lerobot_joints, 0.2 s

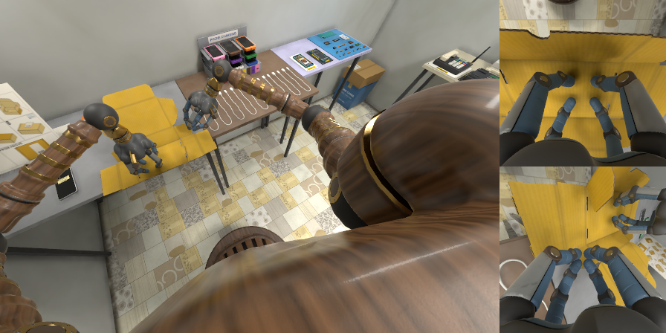R joints 42 59 -75 93 90 -76 -3, 715 -31 895, -2 67 -74, 71 53 46, 12, tips 0 -16 179, 16 0 179, 0 16 179, -15 0 179. L joints 50 68 -89 109 70 -98 16, 634 207 841, 0 0 -100, -75 66 0, 49, tips 0 34 179, 34 0 179, 0 -34 179, -34 0 179. Torso joints 270. Base. Head -26 61. Camera 92 -30 1497, 43 -22 -87, -44 -90 0
{"right_j1.pos": 41.5, "right_j2.pos": 58.6, "right_j3.pos": -74.6, "right_j4.pos": 92.6, "right_j5.pos": 89.9, "right_j6.pos": -76.1, "right_j7.pos": -2.8, "right_grip.pos": 6, "right_thumb_x.pos": 0.0, "right_thumb_y.pos": -15.9, "right_thumb_z.pos": 179.0, "right_index_x.pos": 16.3, "right_index_y.pos": 0.1, "right_index_z.pos": 179.3, "right_middle_x.pos": 0.1, "right_middle_y.pos": 15.8, "right_middle_z.pos": 178.7, "right_ring_x.pos": -15.5, "right_ring_y.pos": 0.2, "right_ring_z.pos": 179.2, "left_j1.pos": 50.1, "left_j2.pos": 68.1, "left_j3.pos": -88.9, "left_j4.pos": 109.1, "left_j5.pos": 69.6, "left_j6.pos": -98.1, "left_j7.pos": 16.2, "left_grip.pos": 25, "left_thumb_x.pos": 0.0, "left_thumb_y.pos": 34.4, "left_thumb_z.pos": 179.1, "left_index_x.pos": 34.3, "left_index_y.pos": -0.1, "left_index_z.pos": 178.9, "left_middle_x.pos": 0.0, "left_middle_y.pos": -34.4, "left_middle_z.pos": 178.7, "left_ring_x.pos": -34.1, "left_ring_y.pos": 0.3, "left_ring_z.pos": 178.7, "t1.pos": 270.1, "forward.pos": 0.0, "left.pos": 0.0, "turn_left.pos": 0.0, "pan.pos": -26.4, "tilt.pos": 60.8}

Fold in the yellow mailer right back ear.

{"right_j1.pos": 36.2, "right_j2.pos": 60.0, "right_j3.pos": -73.0, "right_j4.pos": 79.1, "right_j5.pos": 93.5, "right_j6.pos": -77.5, "right_j7.pos": -13.8, "right_grip.pos": 6, "right_thumb_x.pos": 0.0, "right_thumb_y.pos": -16.2, "right_thumb_z.pos": 179.4, "right_index_x.pos": 16.1, "right_index_y.pos": 0.2, "right_index_z.pos": 179.2, "right_middle_x.pos": 0.2, "right_middle_y.pos": 15.5, "right_middle_z.pos": 178.5, "right_ring_x.pos": -15.6, "right_ring_y.pos": 0.1, "right_ring_z.pos": 179.4, "left_j1.pos": 50.5, "left_j2.pos": 67.3, "left_j3.pos": -89.9, "left_j4.pos": 109.1, "left_j5.pos": 68.2, "left_j6.pos": -97.1, "left_j7.pos": 16.0, "left_grip.pos": 24, "left_thumb_x.pos": 0.0, "left_thumb_y.pos": 32.6, "left_thumb_z.pos": 178.2, "left_index_x.pos": 33.9, "left_index_y.pos": 2.7, "left_index_z.pos": 179.3, "left_middle_x.pos": -0.5, "left_middle_y.pos": -34.2, "left_middle_z.pos": 179.0, "left_ring_x.pos": -34.7, "left_ring_y.pos": 1.2, "left_ring_z.pos": 178.9, "t1.pos": 269.9, "forward.pos": 0.0, "left.pos": 0.0, "turn_left.pos": 0.0, "pan.pos": -26.4, "tilt.pos": 60.8}
